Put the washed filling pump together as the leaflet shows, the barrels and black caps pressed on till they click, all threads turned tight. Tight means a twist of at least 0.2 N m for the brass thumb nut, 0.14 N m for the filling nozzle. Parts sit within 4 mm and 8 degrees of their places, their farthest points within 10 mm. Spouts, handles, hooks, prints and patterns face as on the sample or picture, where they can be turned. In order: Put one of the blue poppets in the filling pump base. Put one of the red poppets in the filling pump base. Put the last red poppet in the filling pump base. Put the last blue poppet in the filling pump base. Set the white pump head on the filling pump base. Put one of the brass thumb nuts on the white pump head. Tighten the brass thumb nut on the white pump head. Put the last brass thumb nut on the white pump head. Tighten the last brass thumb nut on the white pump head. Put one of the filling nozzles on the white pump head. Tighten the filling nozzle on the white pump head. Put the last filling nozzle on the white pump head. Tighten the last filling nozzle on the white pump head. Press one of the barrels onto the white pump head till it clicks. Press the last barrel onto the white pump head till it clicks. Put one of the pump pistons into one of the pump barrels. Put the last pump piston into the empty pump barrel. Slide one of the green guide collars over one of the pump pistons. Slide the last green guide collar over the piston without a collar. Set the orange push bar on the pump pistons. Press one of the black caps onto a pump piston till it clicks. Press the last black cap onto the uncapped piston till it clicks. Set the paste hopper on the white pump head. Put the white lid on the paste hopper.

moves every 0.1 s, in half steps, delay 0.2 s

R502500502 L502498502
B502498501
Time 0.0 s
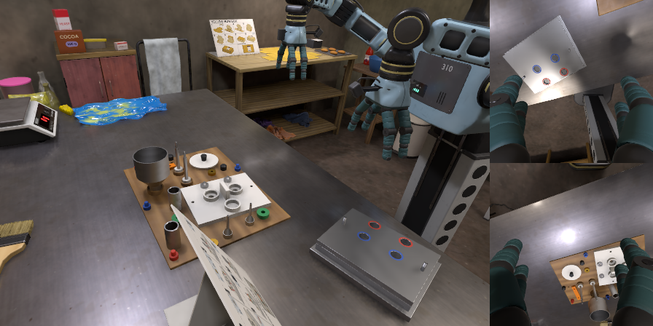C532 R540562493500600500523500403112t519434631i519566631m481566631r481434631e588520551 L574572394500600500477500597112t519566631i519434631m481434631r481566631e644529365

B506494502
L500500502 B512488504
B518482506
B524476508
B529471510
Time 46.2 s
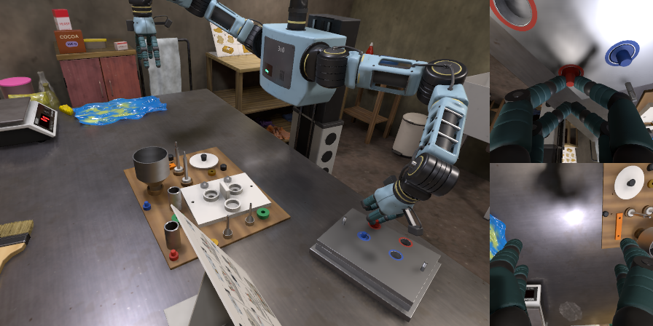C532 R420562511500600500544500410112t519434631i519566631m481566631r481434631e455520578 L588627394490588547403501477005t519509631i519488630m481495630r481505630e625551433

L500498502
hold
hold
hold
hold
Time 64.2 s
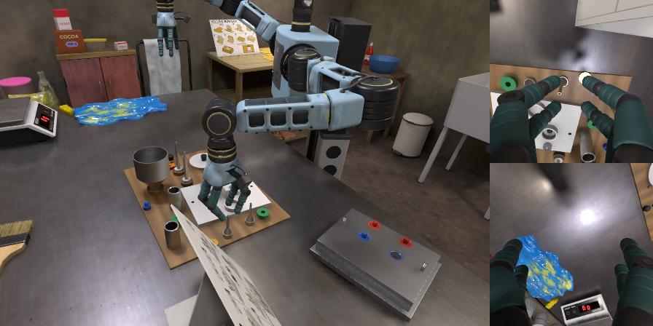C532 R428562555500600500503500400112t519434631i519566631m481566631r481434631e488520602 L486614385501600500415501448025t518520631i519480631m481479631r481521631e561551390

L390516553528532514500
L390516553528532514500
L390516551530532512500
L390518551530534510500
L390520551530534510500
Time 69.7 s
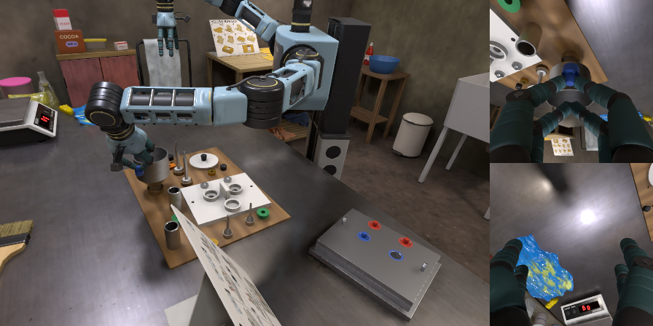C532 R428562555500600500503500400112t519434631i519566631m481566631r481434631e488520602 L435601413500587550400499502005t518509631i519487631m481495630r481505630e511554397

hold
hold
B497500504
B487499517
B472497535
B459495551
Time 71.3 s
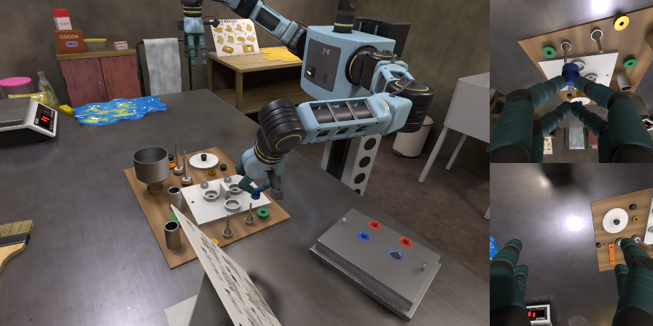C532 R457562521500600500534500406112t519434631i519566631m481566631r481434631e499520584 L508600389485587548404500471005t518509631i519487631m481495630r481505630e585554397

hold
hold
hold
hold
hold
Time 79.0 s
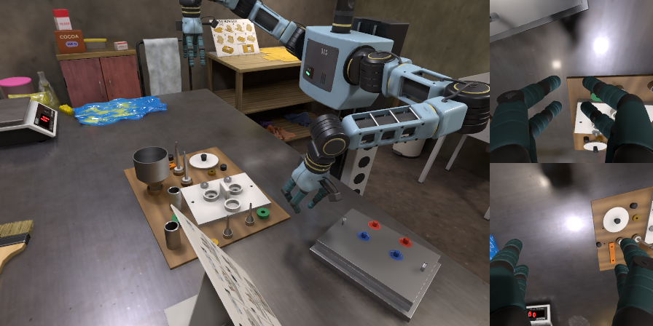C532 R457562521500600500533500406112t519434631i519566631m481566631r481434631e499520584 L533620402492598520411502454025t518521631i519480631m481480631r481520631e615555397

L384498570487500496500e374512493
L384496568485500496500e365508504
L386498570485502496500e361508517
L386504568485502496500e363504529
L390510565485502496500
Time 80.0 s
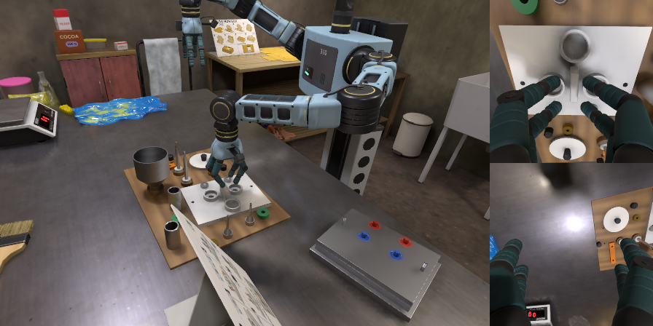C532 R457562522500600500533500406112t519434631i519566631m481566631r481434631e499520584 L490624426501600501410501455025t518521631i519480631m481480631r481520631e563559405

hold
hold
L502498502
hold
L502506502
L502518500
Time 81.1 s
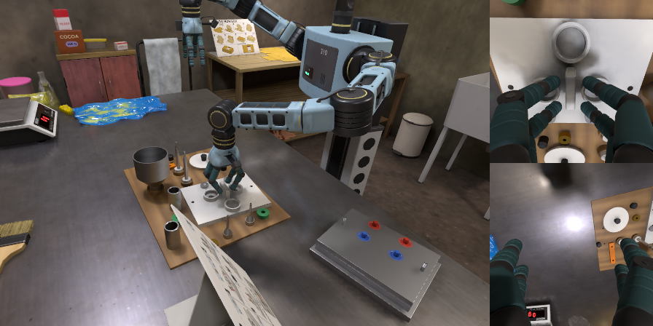C532 R457562521500600500533500406112t519434631i519566631m481566631r481434631e499520584 L490631426500600500410500455025t518521631i519480631m481480631r481520631e563562406

hold
Lt500495500i500505500m500505500r500496500
hold
Lt500495500i500505500m500505500r500496500
Lt500495500i500505500m500505500r500496500
Lt500495500i500505500m500505500r500496500
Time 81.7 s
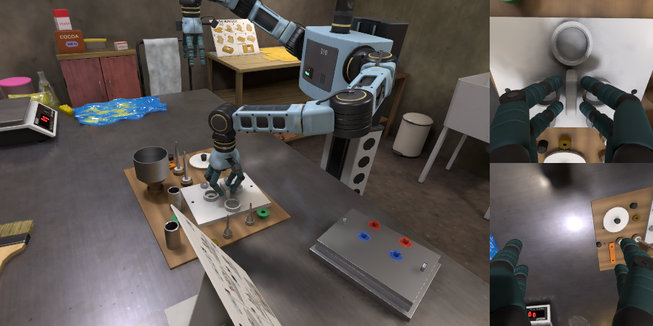C532 R457562521500600500533500406112t519434631i519566631m481566631r481434631e499520584 L490632426500600500410500455016t518516631i519484631m481484631r481517631e563562406

Lt500495500i500505500m500505500r500496500
Lt501500500i500499500m500500499r500496501
Lt500494497i500509496m500509496r500493497
Lt500483491i500526486m500526486r500476487
Lt500473484i500539473m500539473r500464474
L502494502t500471482i500541468m500542468r500461470
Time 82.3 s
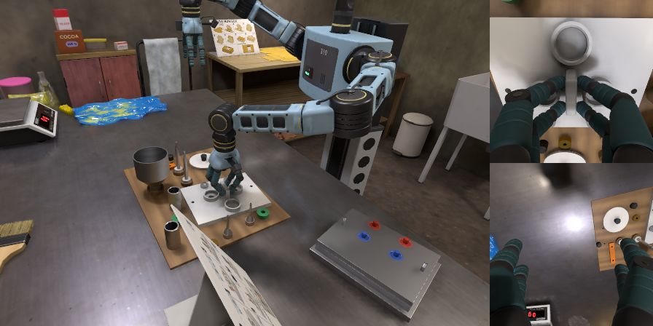C532 R457562521500600500533500406112t519434631i519566631m481566631r481434631e499520584 L490632426500600500410500455008t518512630i519488631m481488631r481512631e563562406

L502488502t500472483i500541469
L500480502
L500472502m500540469
L502474502i500540469
L502478502
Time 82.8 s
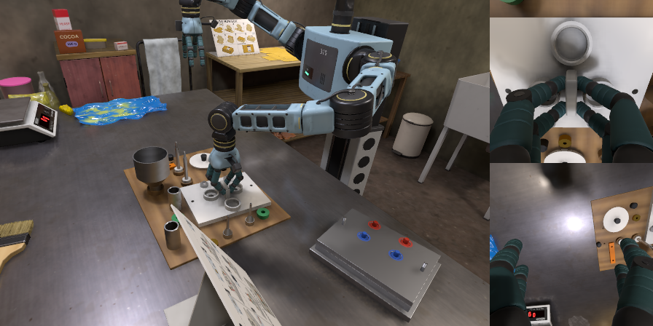C532 R457562521500600500533500406112t519434631i519566631m481566631r481434631e499520584 L490629426500600500410500455006t519511630i519489631m481489631r481511630e563561406

hold
hold
hold
L504468499
L512442496500504500500
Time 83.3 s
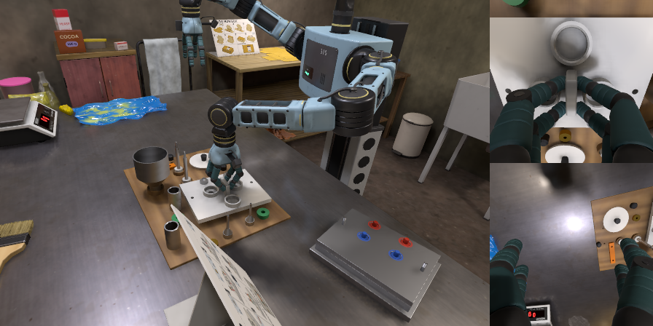C532 R457562521500600500533500406112t519434631i519566631m481566631r481434631e499520584 L490628426500600500410500455006t519511630i519489631m481489631r481511630e563561405

L528414486500510500500
L549406475500518500500
L572412462500526500500
L588426452500534500500
L602444446500538498500
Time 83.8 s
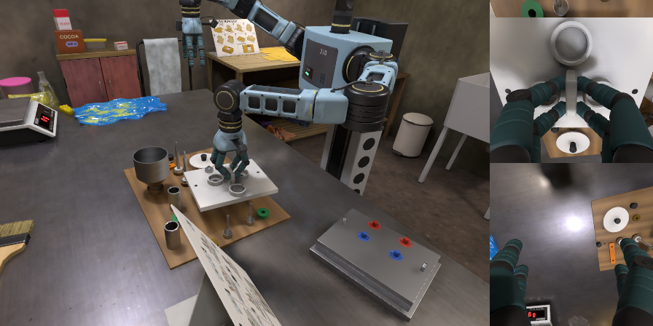C532 R457562521500600500533500406112t519434631i519566631m481566631r481434631e499520584 L497612422499600500407499464006t518511630i519489631m481489631r481511630e571555401

L607458441500540498500
L609472441500542498500
L611480441500544498500
L611486441500544498500
L611490441500542498500
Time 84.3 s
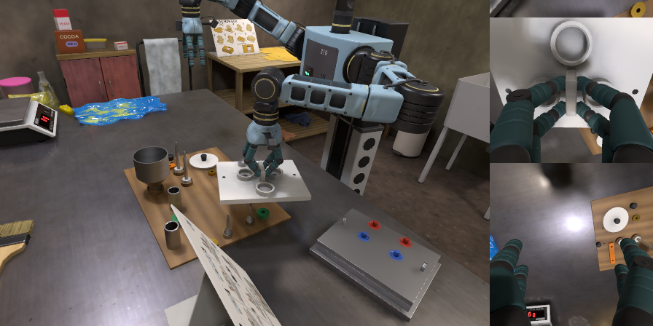C532 R457562521500600500533500406112t519434631i519566631m481566631r481434631e499520584 L522604407499600500400499497006t518511630i519489631m481489631r481511630e596553395

L613492438500542498500
L613490438500542498500
L613490438500544498500
L611490441500544498500
L611492441500544498500e588506537
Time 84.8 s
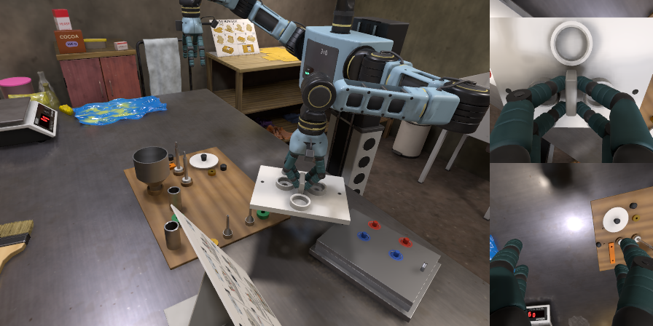C532 R457562521500600500533500406112t519434631i519566631m481566631r481434631e499520584 L544603394500600500404500526006t519511630i519489631m481489631r481511630e621553399

L611492441500542498500e580508540
L611494441500542498500e573508545
L611500441500542498500e567504545
Re497502496 L609514443498542498500e559504545
L602528446498538498500e548502542
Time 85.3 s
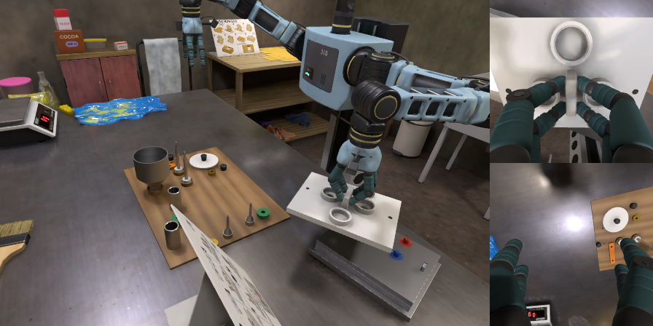C532 R457562521500600500534500406112t519434631i519566631m481566631r481434631e499521584 L568602380500600500417500556006t519511630i519489631m481489631r481511630e639554409

L577542459498530498500e532504530
L551548475500518498500
L525534491500510498500
L510514499
hold
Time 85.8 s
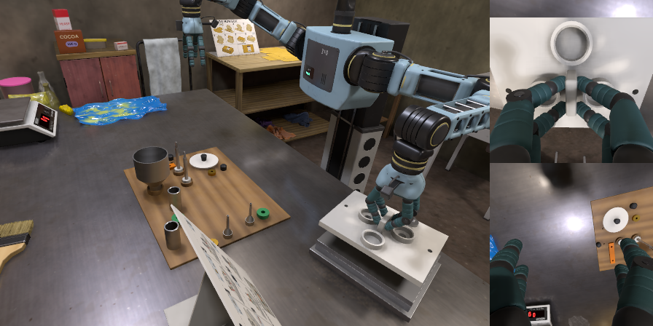C532 R457562521500600500533500406112t519434631i519566631m481566631r481434631e499521584 L584612371501600500431501572006t518511630i519489631m481489631r481511630e647555415

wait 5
L501494504
Lt500473484r500461469
L501494504
hold
hold
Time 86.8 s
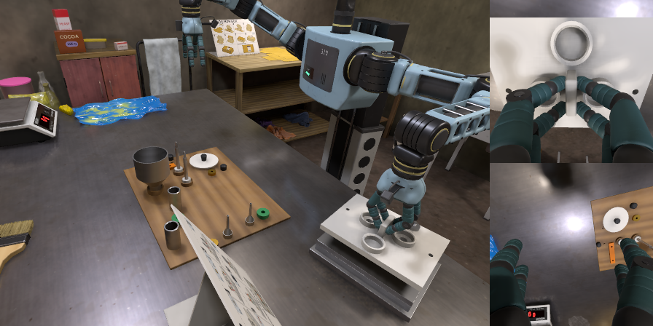C532 R457562521500600500533500406112t519434631i519566631m481566631r481434631e499521584 L584612371501600500431501573006t518511630i519489631m481489631r481511630e647555415

L501496504
L501500504
L501506504
L501508504
L503508504
L503508504
L502508502
L500508502
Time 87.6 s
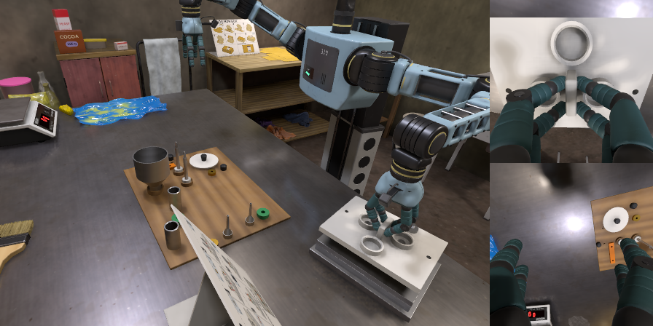C532 R457562521500600500533500406112t519434631i519566631m481566631r481434631e499521584 L584615372501600500431501573006t518511630i519489631m481489631r481511630e647555415

L500508502498500500500
L501508504
L503508504
L503508504
L503508504
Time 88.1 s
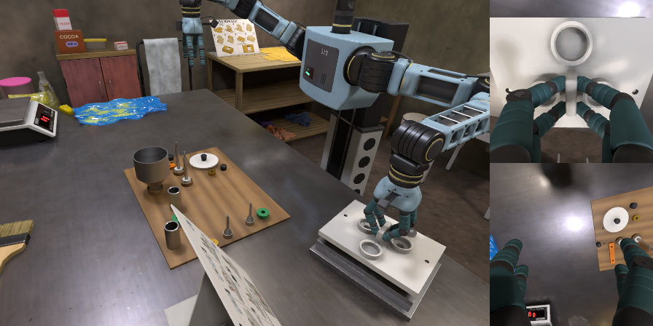C532 R457562521500600500533500406112t519434631i519566631m481566631r481434631e499521584 L584618371501600499431501573006t518511630i519489631m481489631r481511630e646555415

L500508502
L500508502
L501508504
L501508504
L501508504
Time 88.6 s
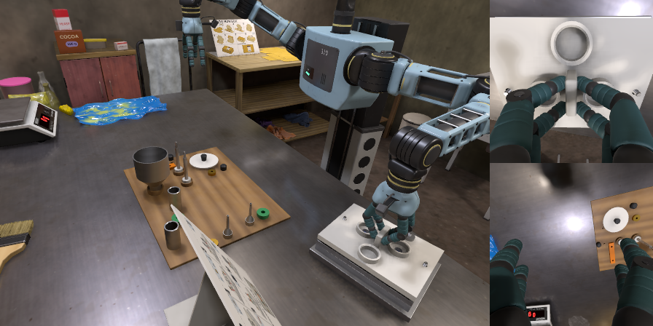C532 R457562521500600500533500406112t519434631i519566631m481566631r481434631e499521584 L584621371501600499431501573006t518511630i519489630m481489631r481511630e646554415

L502510502
L500496502
hold
L502496500
L502496502
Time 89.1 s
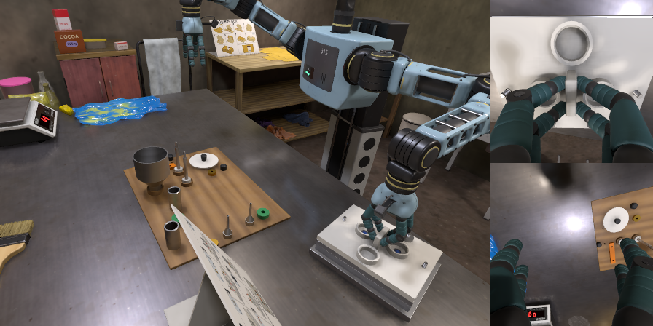C532 R457562521500600500533500406112t519434631i519566631m481566631r481434631e499521584 L583622372501600499431501573006t518511630i519489631m481489631r481511630e646554414

Lt500474485i501541468m501540469r501461469
hold
L503498504t500477488i501536474m501536475r501465475
Lt500490496i500517492m500517492r500484492
L500496502t500501500i500499500m500499500r500501500
L500496502t500503500i500497500m500497500r500503500
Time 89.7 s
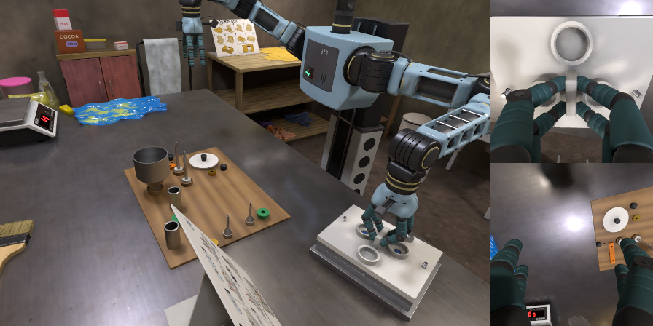C532 R457562521500600500533500406112t519434631i519566631m481566631r481434631e499521584 L584621372501600499431501572007t518511630i519488631m481489631r481511630e646554415

L500496502t500504500i500496500m500496500r500504500
Lt500506500i500494500m500493500r500506500
Lt500506500
Lm500496500
hold
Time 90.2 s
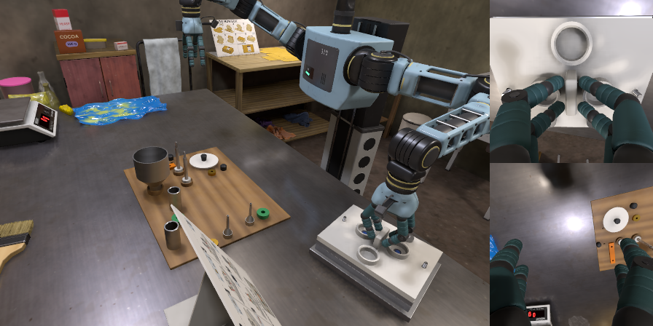C532 R457562521500600500533500406112t519434631i519566631m481566631r481434631e499521584 L583621371501600499431501573021t519518630i519482631m481481631r481518630e646554414

L500484502500498500500t500500501
L499466504500494500500t500504501i500495500m500496500r500505501
L487458506502484498500t500508500i500491500m500492500r500509500
L471464508504472497500r500508500
L455476510503462495500i500495500m500495500
